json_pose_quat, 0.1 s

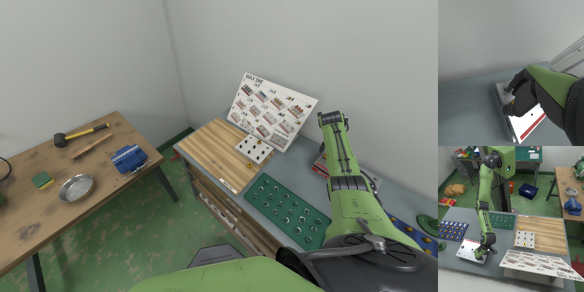R 483 -610 76, 2 3 -100, -28 -96 -3, 32, tips 16 23 125, 24 70 125, 6 70 125, -10 41 66. Base. Camera 127 -13 648, 63 -10 -77, -15 -99 0
{"arm": {"position": [0.483, -0.610, 0.076], "rotation": [0.015, -0.990, 0.143, -0.010], "gripper": 0.032, "thumb": [0.016, 0.023, 0.125], "index": [0.024, 0.070, 0.125], "middle": [0.006, 0.070, 0.125], "ring": [-0.010, 0.041, 0.066]}, "base": [0.000, 0.000, 0.000]}

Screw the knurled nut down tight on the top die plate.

{"arm": {"position": [0.471, -0.595, 0.077], "rotation": [0.004, -0.988, 0.153, -0.005], "gripper": 0.031, "index": [0.023, 0.070, 0.125]}, "base": [0.000, 0.000, -0.001]}
